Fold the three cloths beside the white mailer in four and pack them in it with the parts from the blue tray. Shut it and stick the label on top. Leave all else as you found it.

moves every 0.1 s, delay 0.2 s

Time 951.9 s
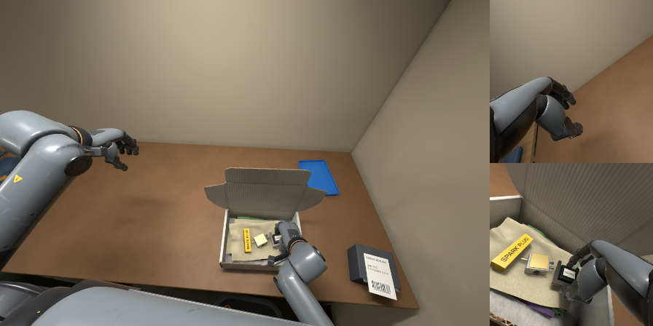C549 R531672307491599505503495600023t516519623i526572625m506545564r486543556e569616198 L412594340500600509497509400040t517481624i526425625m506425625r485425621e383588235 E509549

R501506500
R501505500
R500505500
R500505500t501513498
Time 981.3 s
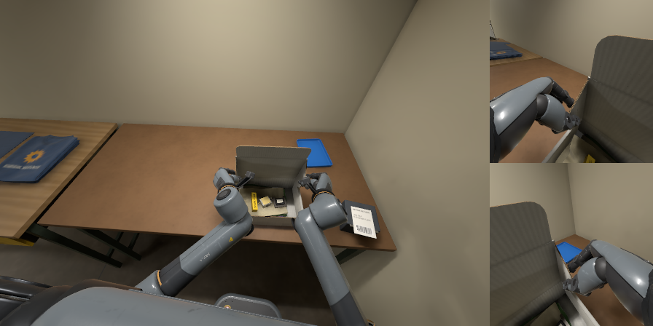C549 R555636348463570561582494557004t516531625i524558627m506545563r486543556e566623218 L489636354539571559580506440003t517467624i525440627m506455563r486457556e430623247 E509549

R494507502
hold
hold
Rt500508498i499489497 L507505501t500496499i499510497
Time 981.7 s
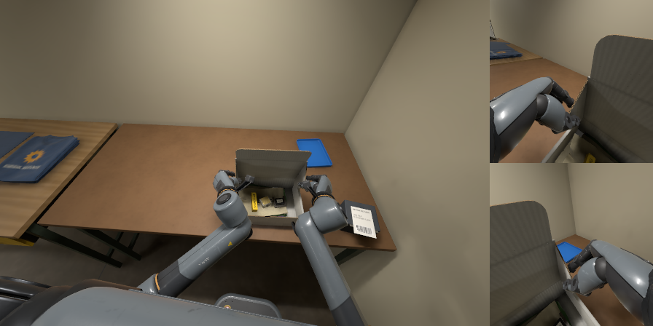C549 R555637348463570561582494557004t516531625i524558627m506545563r486543556e566623218 L489636353540570559579507439003t517467624i525440627m506455563r486457556e430623246 E509549

Rt499500500i500501500 L507505500t500501500i500501500
R493507502497497500500t500499500 L508505499497503500500i500499500
R494506502497498500500t499499499i500501500 L507505500t499501500
Rt499500499i500502500 L505505501497502500500t499501500i500501499
R496504502498499500500t499499499i500503500 L504504500t500502500i500501499
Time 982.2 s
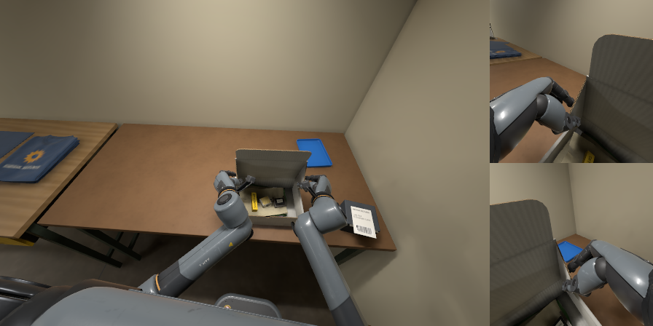C549 R554637348462570560581494558008t517528625i525560627m506545563r486543556e565623218 L491637353540571558579506439007t518469624i525435628m506455563r486457556e430623247 E509549

R496503501498499500500t500496499i501510499m500499504r500499504 L504503499498501500500t500508499i501495498m500501504r500502504
R497502500t500494499i501510496m500500506r500497506 Lt500507499i501496497m500500506r500503506
R499501499499499500500t501498500i501512495m500500506r500498507 Lt499503500i500498497m500500506r500502507
Rt501502500i501509496m500500506r500499506 L501501499t500498500i500502497m500500506r500501506
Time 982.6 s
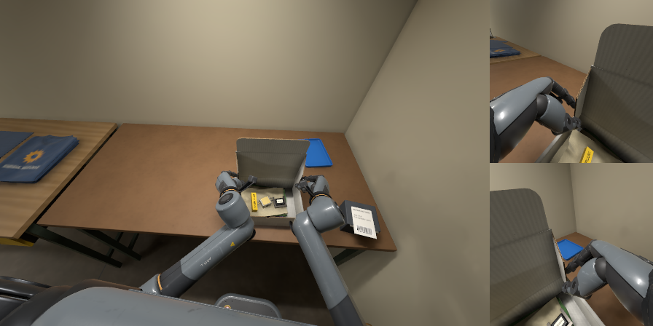C549 R553638347462572558581496558015t516524624i525567626m506544567r487541560e565623218 L492638352541572556578504438016t517475624i526430626m506456567r487459560e431623246 E509549

Ri501504498m500500505r500500504 Li500504498m500501505r500500504
Ri500499499m500500504 Li500504499m500501504
Rt500501500i500496501r500500501 Li500505500m500500502r500500501
Ri500494501r500500501 Lr500500501
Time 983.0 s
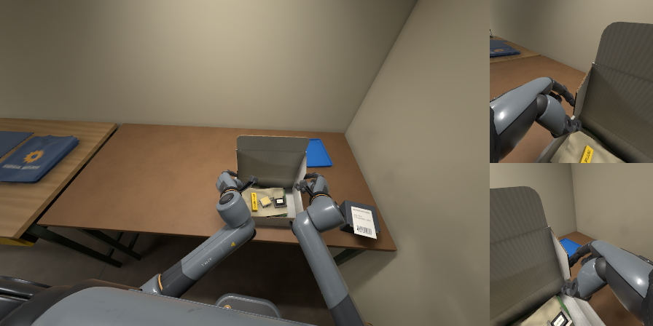C549 R553639347462572558581496559018t517525624i526576622m506544573r487540565e566623218 L492638352541572556578504438014t517474624i526430623m506456573r487460566e431623246 E509549

Ri499493501 Li500505500
Ri499493501 L500500499
R501501498501500500500i499493501 L499501498i500504500e496499500
R502501495502501500500i499494500 L498501496501499500500e494499498
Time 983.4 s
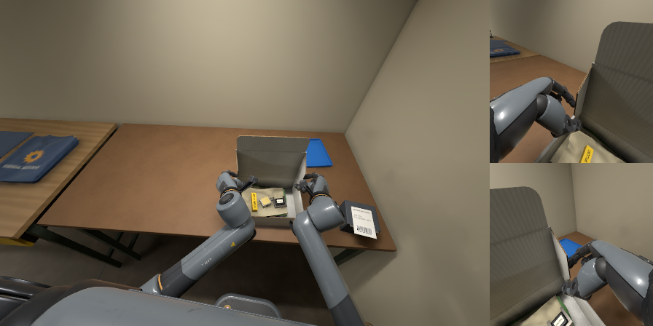C549 R553638347462572558581496559015t517526624i526570624m506544574r487540567e566623218 L492638351541572556578504438012t517473624i525433624m506456575r487460567e431623246 E509549

R503502492502501499500i500495500 L497502493503499500500i500503501
R502503491503501499500i500496500e500498488 L496504491504499500500
R501503491503501500500 L497505491503499500500
R500505492503501500500 L499506492503499500500
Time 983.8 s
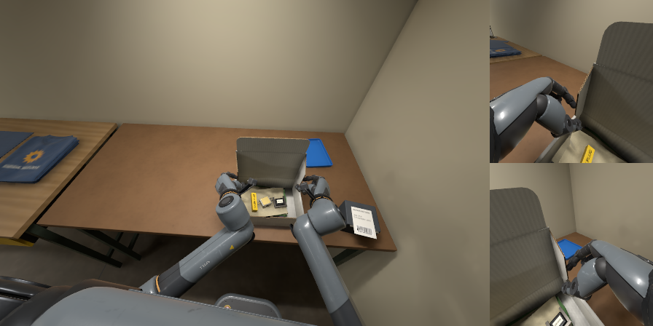C549 R554639345463570561582493557013t517526624i525566625m506544574r487540567e565622214 L491639349540570559579506439011t517473624i525435625m506456575r487460567e428622244 E509549

R500507494503501500500 L500507493i500501499
R501509494502500500500i500502500 L500508494502500500500i500498500
R500508494502500500500e502497490 L500508494503500500500
R500508493503500500500e505497491 L500508494503500500500i500498500
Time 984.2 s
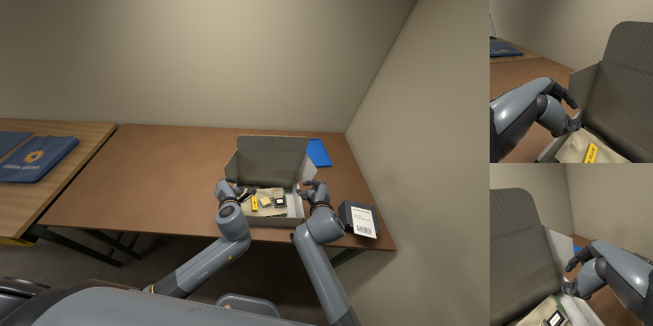C549 R554641342464568564582491556011t517526624i525564625m506544574r487540567e563621209 L491641346540569561579508439010t517473624i525437625m506456575r487460567e427622241 E509549

R500508493503500500500i500501500e505497492 L500508494502500499500
R500509494502500500500e503498493 L500508494502500500500
R500507496502500500500e501498495 L499506495502500500500
R500505497e499499496 L499504497
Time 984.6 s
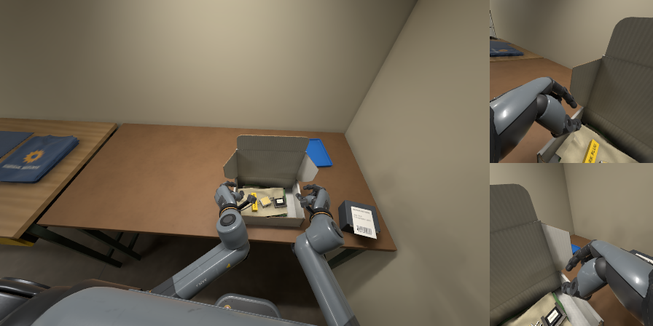C549 R554645340464566566582489556013t517526624i525566625m506544574r487540567e565620206 L491645344540566564579510440011t517473624i525434625m506456575r487460567e425621238 E509549

Re498499498 L500503499
hold
R500500500
hold
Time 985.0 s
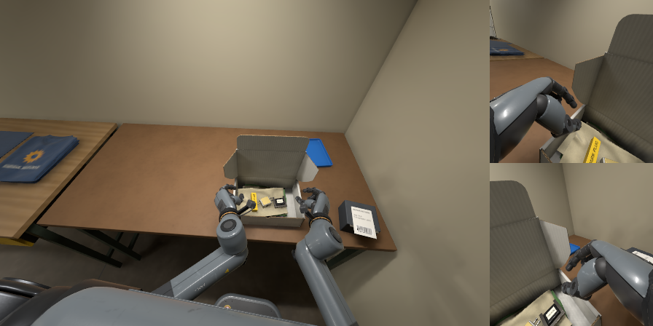C549 R554646339464565567582488555013t517526624i525566625m506544574r487540567e565620205 L491647343540565564579511440012t517473624i525434625m506456575r487460567e425621238 E509549

hold
Ri500501500
Rt500495501i501507502m500500506r500500502
Rt500483501i502518502m500505523r500499516
Rt500470500i503530500m500528543r500514541
Rt500468497i503529497m500551542r497544551
Rt500478496i502518497m500556523r495558536
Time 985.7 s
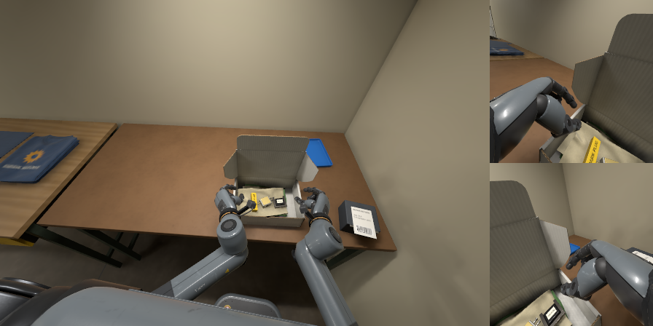C549 R554647338464565567582488556042t517510626i527585627m506550601r487540587e565620205 L491647343540565564579511440012t517473624i525434625m506456575r487460567e425621238 E509549

Rt500489497i501510497m500530507r496550512
Rm500516499r498527499
Rr499512498
Ri500501500
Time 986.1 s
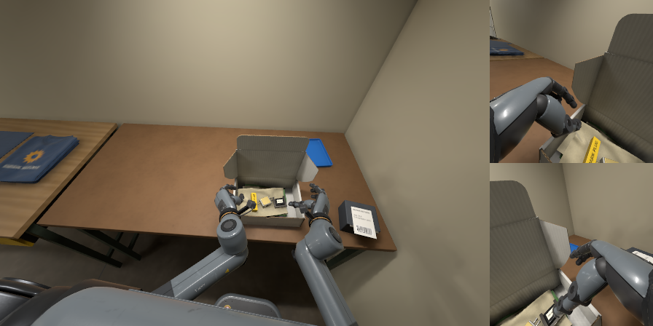C549 R554647338464565567582488556096t517488622i529604624m506601626r483599623e565620205 L491647343540565564579511440012t517473624i525434625m506456575r487460567e425621238 E509549

hold
hold
hold
hold
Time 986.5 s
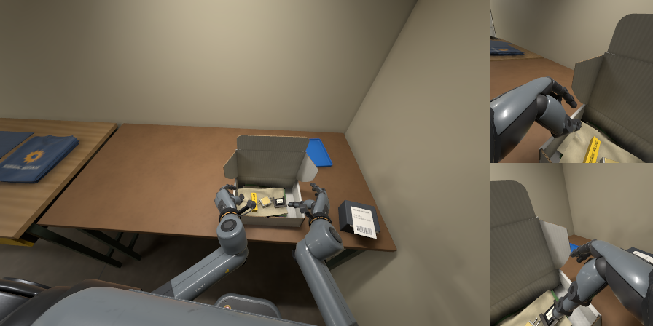C549 R554647338464565567582488556096t517487622i529606623m506607624r482606621e565620205 L491647343540565564579511440012t517473624i525434625m506456575r487460567e425621238 E509549

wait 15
R499496499499499497500t500507502i500499501m500498500r500499500 L498498498500501501500t499502500i500498500
R498491497498497493500t500514502i499493501m500493500r501493500 L496496496499502503500t500507500i501493500
R496485496496496489500t500517501i499488501m500488500r501489499 L494494494499503504500t500509500i501491500
R494480496495495487500t500512500i499490500m500488500r501490499 L492493493498505505500
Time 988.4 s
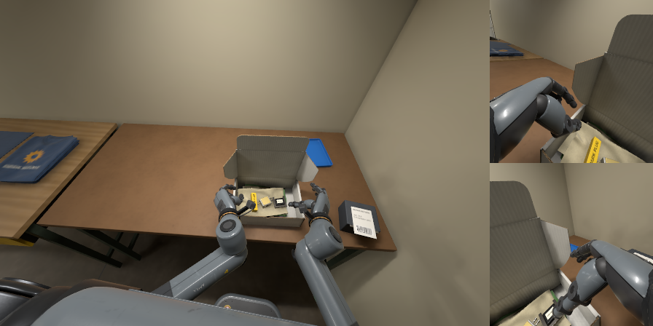C549 R553644337467569565580484558087t517497624i528600625m506602624r483602622e566620205 L489645342539567563578513438018t517477624i526430625m506456575r487460567e424621237 E509549

R492478497494494485500t500510500i499493499m500488500r501489500 L490493494498505506500t500504500
R490477498494494485500t500512500i499492499m500488500r501488500 L490492496498505506500
R490476499494495485500t500507500i499489500m500488500r501488500 L490492498497505506500
R489476500495495485500t500505500i499489500m500490500r501489500e510503519 L489492499497505505500
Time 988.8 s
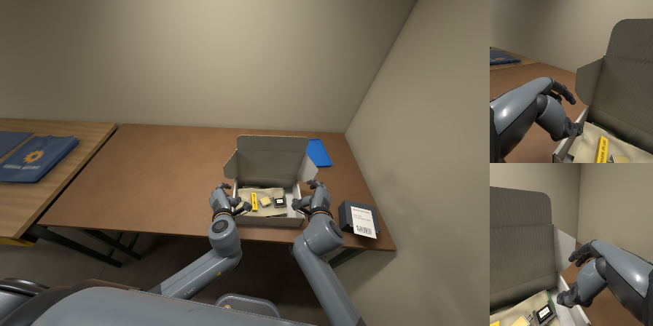C549 R551636336477579557571474565062t517510624i527590625m506588624r484588621e572620208 L486643339538571559572517433025t517483624i526425625m506456575r487460567e419619236 E509549

R488475501495493486500t500503500i500495500m500495500r500495500 L488491499498507504500
R488475502495492488500i500496500m500497500r500497500 L487491501498509504500
R486472504496491490500i500498500m500499500 L485492503497512503500
R484470506497489491500i500498500m500499500r500499500 L483492506497515501500e464478507
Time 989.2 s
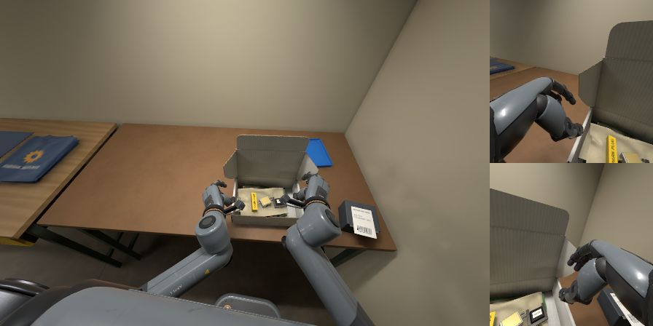C549 R546624336489587549556465575047t517516624i526579625m506578625r485579621e575620217 L480639339539577551562519424026t517483624i526425625m506456575r487460567e411615236 E509549

R482468508497488492500t500502500i500498500m500499500 L481491508497517500500e460472510
R480468510497489493500t500500499i500499500 L481490510497517500500e461469512
R480468512497489493500t500499500 L483491511497517500500e464467515
R482470513497488492500t500499500 L486491512497517500500e467465518
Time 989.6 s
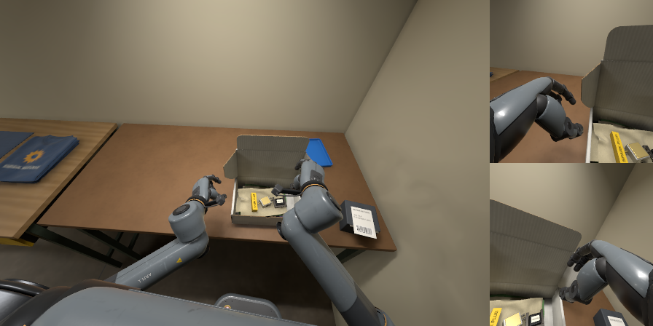C549 R538611340492590543538463584044t517517623i526577625m506577625r485578621e577621231 L473635342550579536541515410026t517483624i526425625m506456575r487460567e395604240 E509549

R483474514497489493500 L490492512497516500500e472464522
R485476514498491494500 L493492512498516500500e476463525
R486478516499493495500 L495492514498517501500
R486479518499494496500 L497492515498517501500
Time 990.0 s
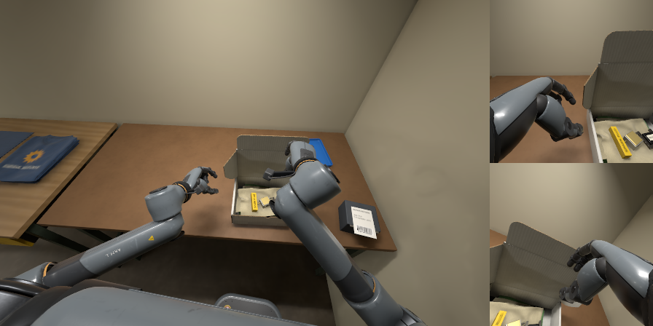C549 R531600345496592539521463590045t517516623i526577625m506577625r485578621e576619248 L469632347556580519517512402026t517483624i526425625m506456575r487460567e383589249 E509549

R486480521499494496500 L498493518499517501500
R487482523500494496500 L498494520499517501500
R489484523500495496500 L499494522498517501500
R492487523500495496500 L499495524499516502500
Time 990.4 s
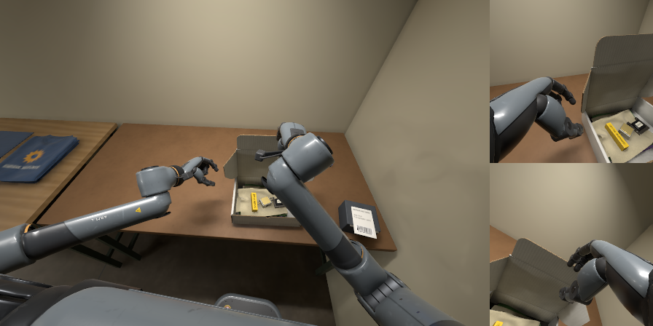C549 R525593353498593538512463592045t517516623i526577625m506577625r485578621e572614262 L469629353558581505494510401026t517483624i526425625m506456575r487460567e378572263 E509549

R495494521500495496500 L499496527499513502500e509468538
R498500519499496497500 L500498527499511501500e511476533
R500508515 L503498525499508501500e513484530
R500516512 L505499524
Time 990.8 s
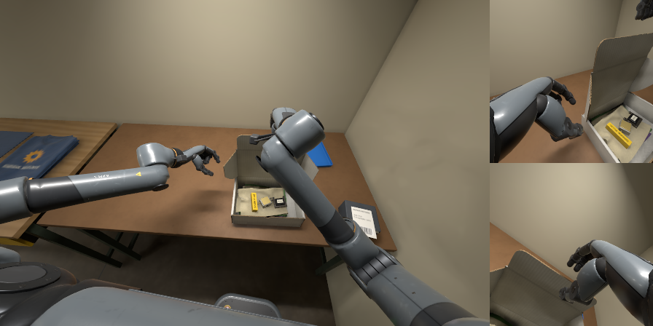C549 R523590362501593536503464593045t517516623i526577625m506577625r485578621e571610271 L468627364556582492474509404026t517483624i526425625m506456575r487460567e381558279 E509549

R500517507500500500500 L504499517
L501500507500500500500
hold
hold
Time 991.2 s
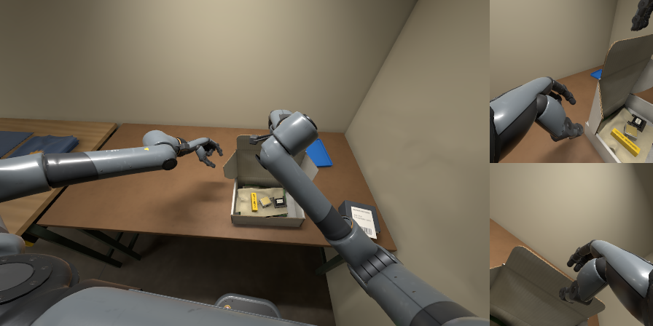C549 R523595366501593536503464593045t517516623i526577625m506577625r485578621e571610270 L469627371556583490471508405026t517483624i526425625m506456575r487460567e384557286 E509549

hold
hold
L501500500
hold
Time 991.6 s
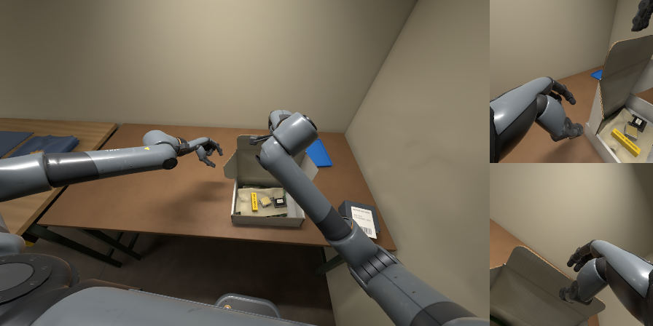C549 R523595366501593536503464593045t517516623i526577625m506577625r485578621e571610270 L469627371556583490471508405026t517483624i526425625m506456575r487460567e384557286 E509549

R500501500
R500505501499500500500
R501508503
R501510504499500500500
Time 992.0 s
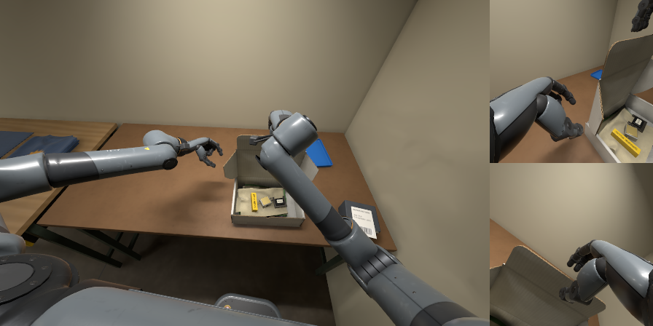C549 R523596366501593536503464593045t517516623i526577625m506577625r485578621e571610270 L469627371556583490471508405026t517483624i526425625m506456575r487460567e384557286 E509549

R501510504498501500500
R500510503e502499501
R500509503499500500500
hold
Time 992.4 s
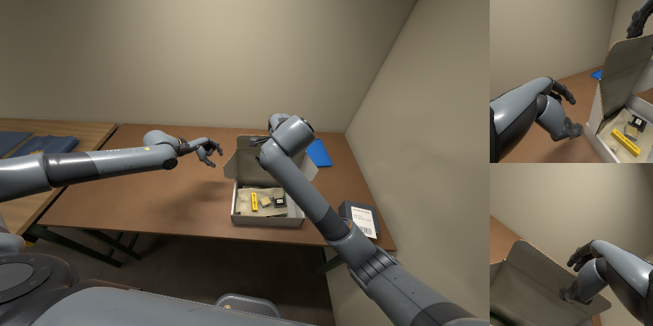C549 R523600368501594534503466594045t517516623i526577625m506577625r485578621e571610270 L469627371556583490471508405026t517483624i526425625m506456575r487460567e384557286 E509549

R500502500
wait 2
Rt500503500i500496500m500497500r500497500
Rt500505500i499494500m500495500r500495500
Rm500495500r500495500
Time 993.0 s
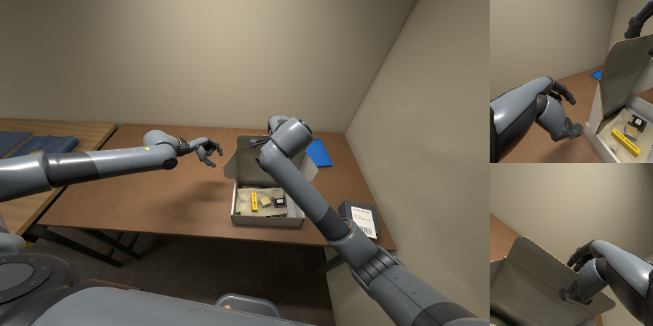C549 R523602368501594533503467594044t517516623i526577625m506577625r485577621e572610270 L469627371556583490471508405026t517483624i526425625m506456575r487460567e384557286 E509549

Rt500504500i499494500m500495500r500495500
Rt500504500i499494500m500495500r500495500
Rt500504500i499494500m500495500r500495500
Rt500504500i499494500m500495500r500495500
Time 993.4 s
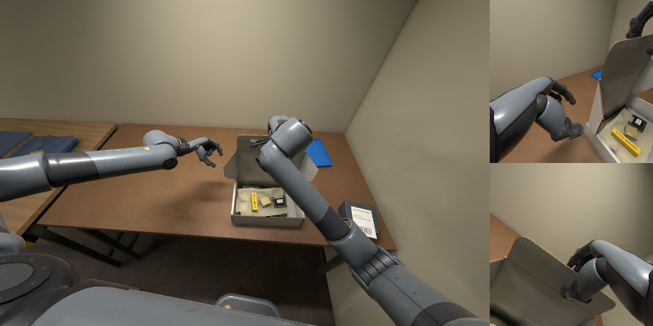C549 R523602368501594533503467594031t517522624i525569625m506570625r485571621e571610270 L469627371556583490471508405026t517483624i526425625m506456575r487460567e384557286 E509549

Rt500504500i499494500m500495500r500495500
Rt500504500i499494500m500495500r500495500
Rt500504500i499494500m500495500r500495500
Rt500504500i499493500m500495500r500495500
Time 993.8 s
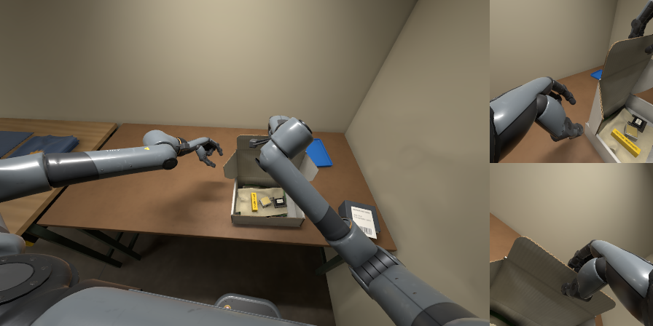C549 R523602368501594533503467594021t517526624i525562625m506564625r486565621e571610270 L469627371556583490471508405026t517483624i526425625m506456575r487460567e384557286 E509549

Rt500505500i499493500m500495500r500495500
Rt500505500i499494499m500495500r500495500
Rt500505500m500495500r500495500
Rt500505500m500495500r500495500
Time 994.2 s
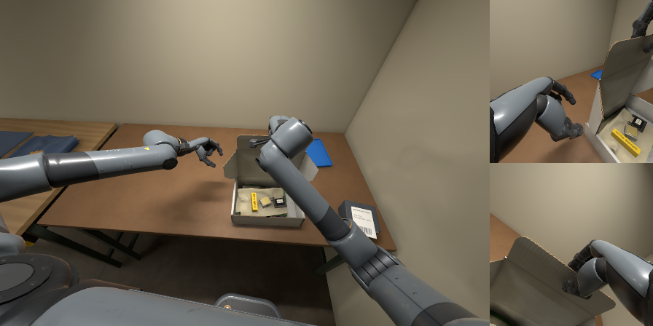C549 R523602368501594533503467594009t517531624i524554625m506558625r486559621e571610270 L469627371556583490471508405026t517483624i526425625m506456575r487460567e384557286 E509549

Rt500505500m500495500r500495500
Rt500504499i500497499m500499499r501492500
Rt501509496i499493497m500499498
Rt502515494i499489496m500497498r500496498
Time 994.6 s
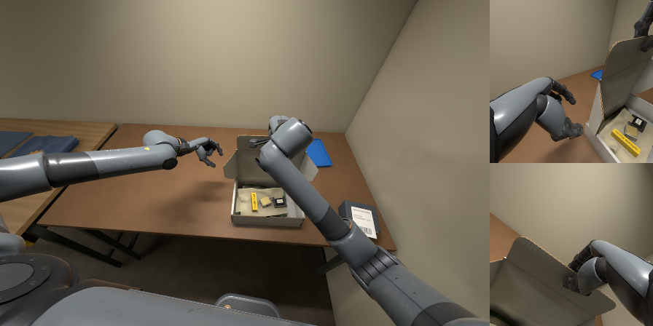C549 R523602368501594533503467594001t517535624i524552625m506553625r487553621e571610270 L469627371556583490471508405026t517483624i526425625m506456575r487460567e384557286 E509549

Rt502516494r500495498
Rt502516494
Rm500498499r500496498
Rr500495498
hold
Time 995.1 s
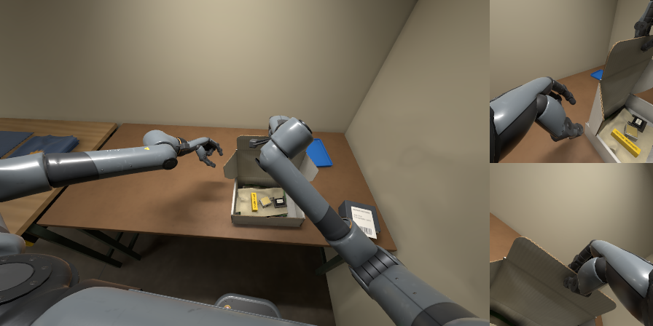C549 R523602368501594533503467594000t517536623i524550624m506551624r487551622e572610270 L469627371556583490471508405026t517483624i526425625m506456575r487460567e384557286 E509549

Rr500496498
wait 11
R500500499502500500500
R500501497505500500500
R500502495508500500500
R500503494510501499500
R500504494511501499500
